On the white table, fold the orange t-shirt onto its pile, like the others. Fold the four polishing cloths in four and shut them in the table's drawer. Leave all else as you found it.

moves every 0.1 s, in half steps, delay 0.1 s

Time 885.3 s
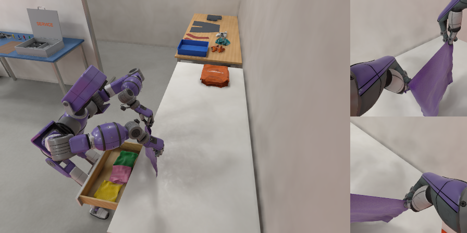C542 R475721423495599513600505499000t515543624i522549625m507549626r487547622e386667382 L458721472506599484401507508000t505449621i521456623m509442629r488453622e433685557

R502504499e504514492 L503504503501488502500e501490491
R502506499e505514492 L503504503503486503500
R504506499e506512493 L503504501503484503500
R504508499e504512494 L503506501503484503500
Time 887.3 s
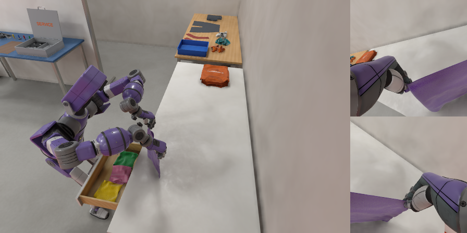C542 R478726424496599513600504499000t515543624i522549625m507549626r487547622e390675380 L461726473502600493413499451000t504447620i520458623m509442629r488453622e437677539

R502504499 L501502502501494502500
hold
R500500500 L500500500
hold
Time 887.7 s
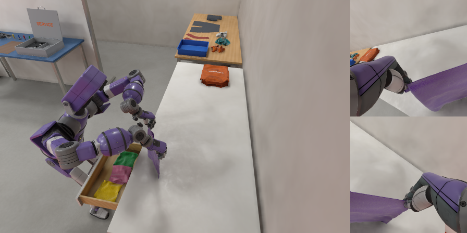C542 R479727424496599513600504499000t515543624i522549625m507549626r487547622e391675380 L462727473502600494414498449000t504447620i520458623m509442629r488453622e437678539

hold
hold
hold
hold
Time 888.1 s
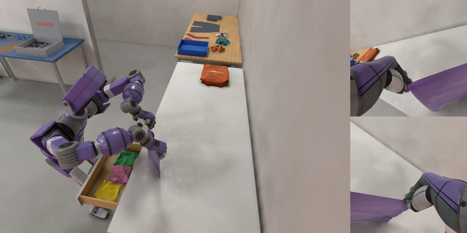C542 R479727424496599513600504499000t515543624i522549625m507549626r487547622e391675380 L462727473502600494414498449000t504447620i520458623m509442629r488453622e437678539

hold
hold
hold
R503504501 L503504501
R507508502 L507508502e498498501
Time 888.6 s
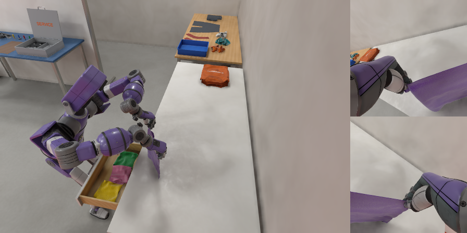C542 R479727424496599513600504499000t515543624i522549625m507549626r487547622e391675380 L462727473502600494414498449000t504447620i520458623m509442629r488453622e437678539

R511512502 L511512502500498500500
R513516501 L513514501
R517518500 L517518500499500498500
R522522501 L521522499
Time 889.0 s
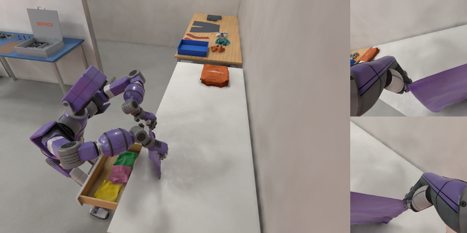C542 R481729424496599513600505499000t515543624i522549625m507549626r487547622e393677381 L464729474502600494414498448000t504447620i520458622m509442629r488453622e437679539

R523520500 L521520499499502498500
R523518498501500497500 L523516498499504496500
R524516495 L525516497
R526516495 L525516497499504498500
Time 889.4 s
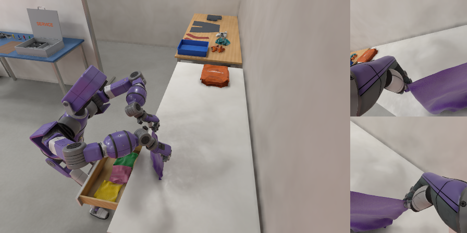C542 R486733424497599514600504499000t515543624i522549625m507549626r487547622e397680383 L469733473504600493413500450000t504447620i520458622m509442629r488453622e438682539

R528516494499500498500 L526516497500504496500
R526516497501500497500 L525516497500504496500
R524516495500500496500 L525518497499504496500
R522518496 L523518498499504498500
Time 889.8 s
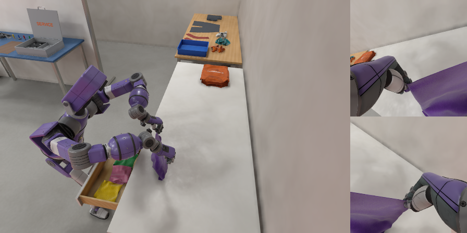C542 R492737423498599514600502499000t515543624i522549625m507549626r487547622e400684385 L474737472506600493412502453000t504447620i520458622m509442629r488453622e440684538

R523518498 L523518498501504497500
R523520500501500497500 L523518500500504496500
R522520502500500496500 L522520502500504496500e501504502
R520520503500500496500 L520520503500504496500
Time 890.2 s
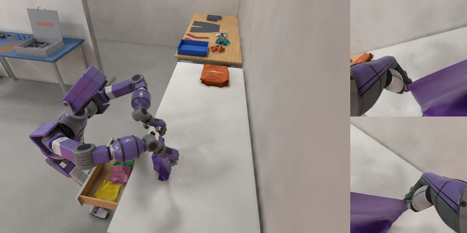C542 R497741423500599515600501499000t515543624i522549625m507549626r487547622e403688387 L480741472508599493411504455000t504447620i520458622m509442629r488453622e440686538

R520520503500502496500 L519518506500504496500
R521520505 L520520508501504497500i498514492
R519520506501500497500 L519520506501504497500
R517516505501500497500 L517518505501504497500
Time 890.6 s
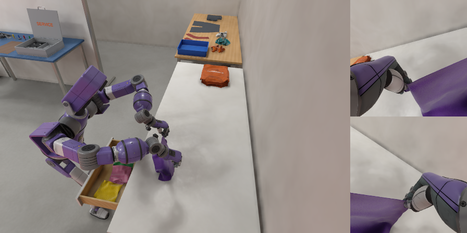C542 R501745424502599515600498498000t515543624i522549625m507549626r487547622e406691390 L484745473510599494409506458000t504447620i520458622m509442629r488453622e441688539

R511514502 L510512505501502497500
R510508503 L508508504501502497500
R505504502499500498500
L501502502
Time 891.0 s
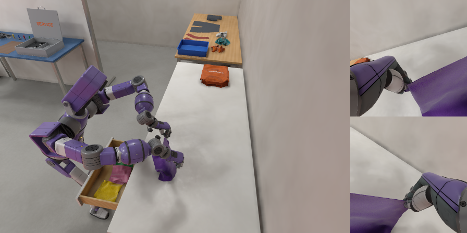C542 R503748425503599516600497498000t515543624i522549625m507549626r487547622e407693392 L486748474511599495409508460000t504447620i520458622m509442629r488453622e441690539

hold
hold
R499500498
hold
L500500500
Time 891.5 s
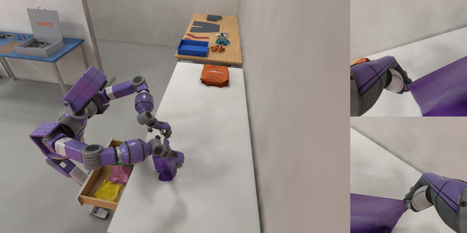C542 R503748425504599516600497498000t515543624i522549625m507549626r487547622e407693391 L486748474511599495409508460000t504447620i520458622m509442629r488453622e441690539

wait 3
R503502501 L503502501
R505506502 L506506504
R510510505501500497500 L511510507501500497500
R515512505 L514512508
R517514506501500497500 L515516507501502497500
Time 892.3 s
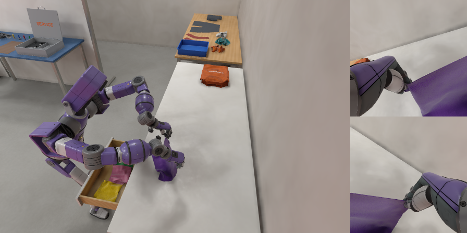C542 R505749425504599516600496498000t515543624i522549625m507549626r487547622e409695393 L488749475512599495409509460000t504447620i520458622m509442629r488453622e441691540

R519516510500500496500 L519516510500502496500
R519520510500500496500 L519518512500502496500
R520518508501502497500 L519518512501502497500
R521518509501502497500 L519518512501502497500
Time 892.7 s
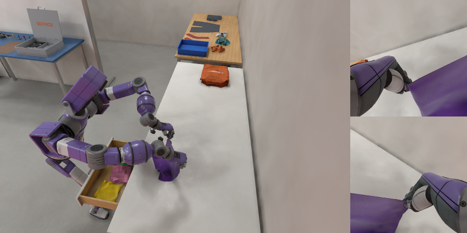C542 R509753427507598517600494498000t515543624i522549625m507549626r487547622e411698397 L492753477514599496408512462000t504447620i520458622m509442629r488453622e442693541

R519518510500500496500 L519518512500502496500
R519518510500500496500 L519518512502502495500
R519518510502500495500 L519518512502502495500e501506502
R519518510502500495500 L519518510500502496500e500502504
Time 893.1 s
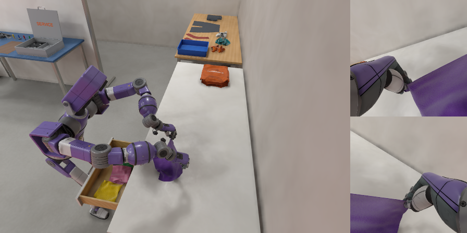C542 R513757430509598518600492497000t515543624i522549625m507549626r487547622e414703401 L496757479517599497408515463000t504447620i520458622m509442629r488453622e442696541

R519520510500502496500 L519516512500502496500
R521516511500502496500 L517518513502502495500
R519520510500500496500 L517520513502502495500
R518516508502500495500 L517516511500502496500
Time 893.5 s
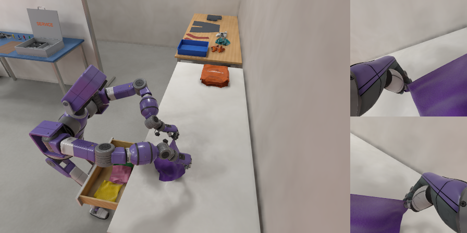C542 R517761432512597519599488496000t515543624i522549625m507549626r487547622e416707406 L500761482520598498408518465000t504447620i520459622m509442629r488453622e442697542

R514514508502502495500 L514512510500502496500
R511510507 L509510507
R508508504499500498500 L507508506501500497500
hold
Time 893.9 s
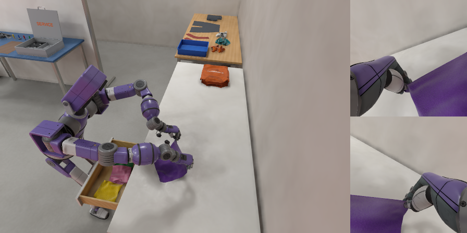C542 R520764434515597520599486495000t515543624i522549625m507549626r487547622e417710409 L503763483522598498408520466000t504447620i520459622m509442629r488453622e442699542

R502500499
hold
hold
R502500499501502497500 L503500501
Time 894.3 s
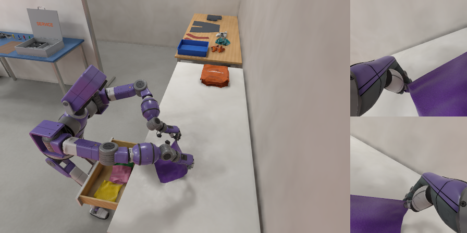C542 R521764434515597520599486496000t515543624i522549625m507549626r487547622e417710410 L503764484523597499408521466000t504447620i520459622m509442629r488453622e442699542

L505500502
R504500499501502497500 L505500502501500497500
R507500502502504495500 L508500504500500496500
R508502504504504494500 L510500505500500496500
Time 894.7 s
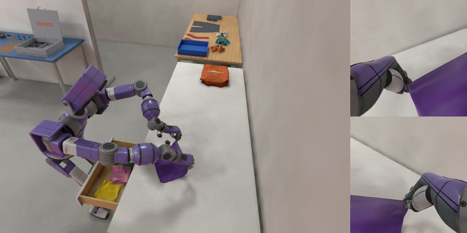C542 R521764434518596521598483494000t515543624i522549625m507549626r487547622e417710410 L505764484524597499409522466000t504447620i520459622m509442629r488453622e442699542

R508502504504504494500 L510500505502500495500
R507502502504504494500 L510502505502500495500
R510502503504506492500 L510502505502500495500
R510502503504506492500 L510502505500500496500
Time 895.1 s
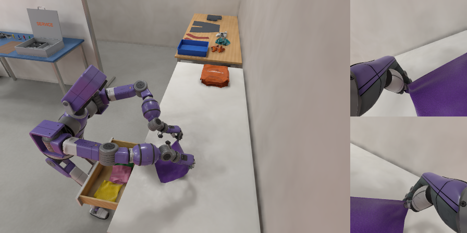C542 R523764435523595523597479490000t515543624i522549625m507549626r487547622e417711410 L507764485527596501410526466000t504447620i520459622m509442629r488453622e442700542

R508502504502504495500 L510500505500500496500
R508502504502504495500 L513500506502500493500
R510502503504506492500 L510502505
R510502503504506492500 L510502505502500495500
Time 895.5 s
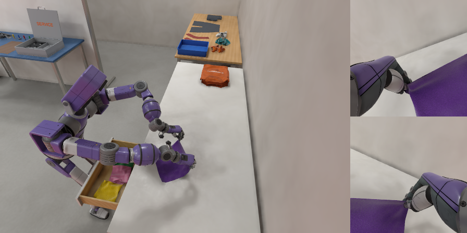C542 R525764436528593524596475486000t515543624i522549625m507549626r487547622e417711411 L510764486531595502411530466000t504447620i520459622m509442629r488453622e443701542

R510502503504504494500 L510502505502500495500
R510502503504504494500 L510502505500500496500
R508502504504506494500 L512500504500500496500
R510502503504506492500 L513500506502500495500
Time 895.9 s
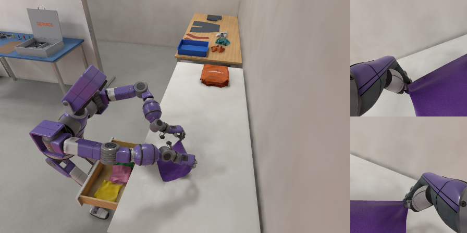C542 R527765437533591526594471481000t515543624i522549625m507549626r487547622e417712412 L512765487534594503412533467000t504447620i520459622m509442629r488453622e443702541

R510500503504506492500 L510502505502500495500
R507502502502504495500 L510502505500500496500
R507500502502504495500 L508500504500498496500e500494496
R505502502 L506500504
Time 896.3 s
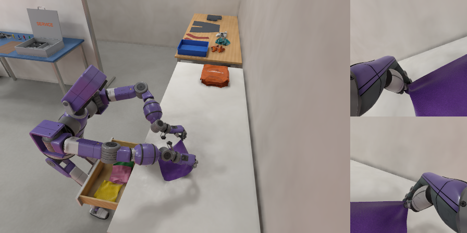C542 R529765438538589526592468478000t515543624i522549625m507549626r487547622e418713414 L515765488537593504413536467000t504447620i520459622m509442629r488453622e443702541

R504500500501502497500 L505500502501500497500
hold
Re499508496
hold
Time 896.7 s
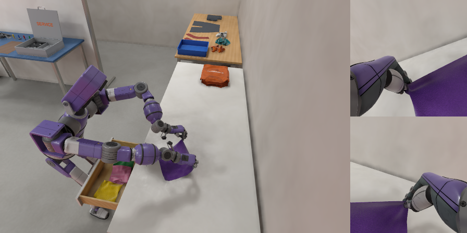C542 R530765438539588527591467477000t515543624i522549625m507549626r487547622e418714414 L515765488538592505413537467000t504447620i520459622m509442629r488453622e443702540

hold
R500500500
hold
hold
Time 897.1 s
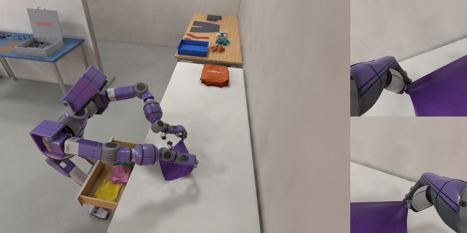C542 R530765438539588527591467477000t515543624i522549625m507549626r487547622e418714414 L515765488538592505413537467000t504447620i520459622m509442629r488453622e443702540

hold
R500500500499500503500 L498500501499500503500
R499500498498498507500 L496500501498500505500
R497500499497498510500 L496498500498500505500
R495498498495496510500 L491498499498502505500
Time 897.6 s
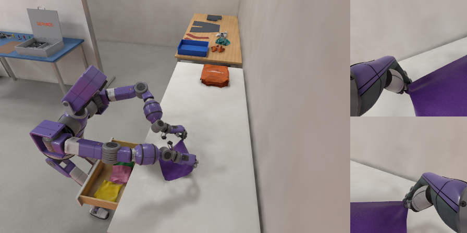C542 R529765438536590526593470478000t515543624i522549625m507549626r487547622e418715415 L515765488536593504413535466000t504447620i520459622m509442629r488453622e443702541

R493498498493496511500 L489498498498502507500
R489500498494496513500 L485500499496500508500
R486500497496496512500 L482500498496500508500
R484498497495496510500 L482500496496502508500
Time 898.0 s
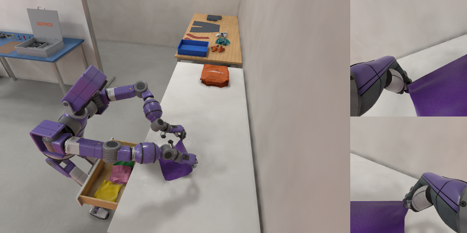C542 R527765437527593523596477482000t515543624i522549625m507549626r487547622e418714416 L512765488531595502411530466000t504447620i520459622m509442629r488453622e442701542

R483500495495496510500 L479500495498502507500
R476502494496496508500 L473502495498502507500
R471504491496496506500 L468506493500502506500
R464508490496496506500 L462508490500504504500
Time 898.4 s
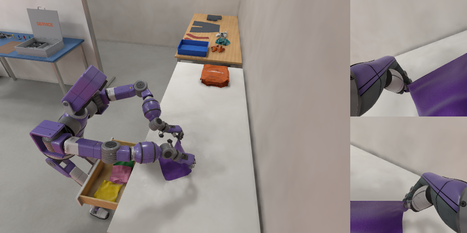C542 R523765437520596521597482485000t515543624i522549625m507549626r487547622e417710410 L507765486526597500409525467000t504447620i520459622m509442629r488453622e442701544

R462512489498496505500 L460510489500504504500e499494503
R462514489500496504500 L460512491
R464512488 L462514490500502500500
R464518488500498500500 L464520490501504497500
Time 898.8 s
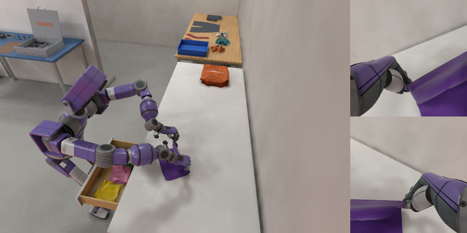C542 R515768434517596520598485488000t515543624i522549625m507549626r487547622e414706401 L498768484524597499408523469000t504447619i520459622m509442629r488453622e442700544

R466520489500498496500 L467520491502504495500
R466524489500498496500 L467522491502502495500
R468524488500498496500 L467524491502502495500
R468526488502498495500 L469526490504502494500
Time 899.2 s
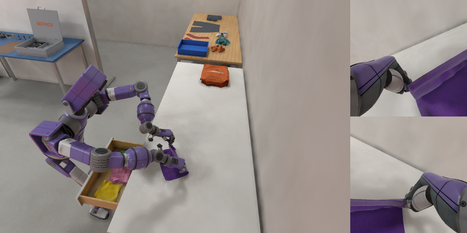C542 R508772432519596521598483489000t515543624i522549625m507549626r487547622e410705393 L491772482528596500408526471000t504447619i520459622m509442629r488453622e443703543

R468528488502498495500 L469526492504502494500e506508481
R469528490502498493500 L469526492502502493500
R469526490502500493500 L471524491502502493500
R469526490502500493500 L469528492504500492500
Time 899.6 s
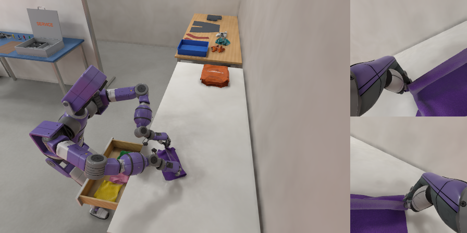C542 R501778430523595522597478490000t515543624i522549625m507549626r487547622e406710385 L485777480532595502409532473000t504447620i520459622m509442629r488453622e444706539

R471526490502502493500 L471528491504500494500
R475526490504502492500 L476526492502500495500
R479522491 L479522495502502495500
R483518495500500496500 L484516497
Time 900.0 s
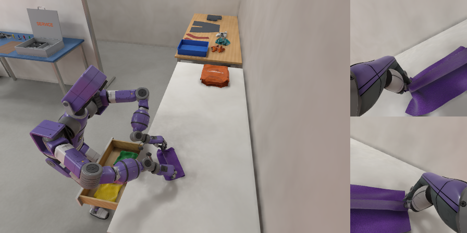C542 R495783428528593524596474489000t515543624i522549625m507549626r487547622e401717380 L479783478537593504411536474000t504447620i520459622m509442629r488453622e444711535

R488512496501500497500 L489512498501500497500
R494506496 L496506500
hold
hold
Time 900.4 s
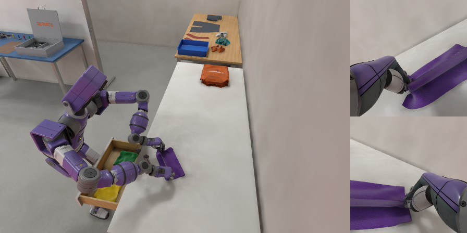C542 R493785428529593524596473489000t515543624i522549625m507549626r487547622e399719378 L477785478538592505411538475000t504447620i520459622m509442629r488453622e445713533

R502498499 L503498501503500501500
R504494500503502501500 L504494500505500502500
R508490499506502504500e509480507 L507488502507502506500
R509486501507502506500 L510484503509502507500
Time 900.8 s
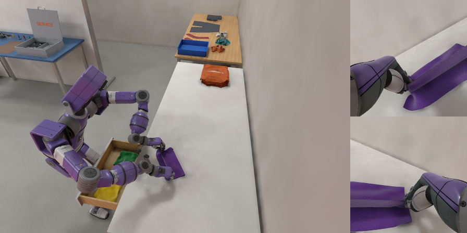C542 R494784428528592526596474487000t515543624i522549625m507549626r487547622e400717379 L478784478536593507410537476000t504447619i520459622m509442629r488453622e445711533

R511482502507502508500 L512482504512502508500
R511482502510504509500 L511480502512502510500e500472496
R513478501509504507500 L513478501514500510500
R513478501509504507500 L513478501514500510500
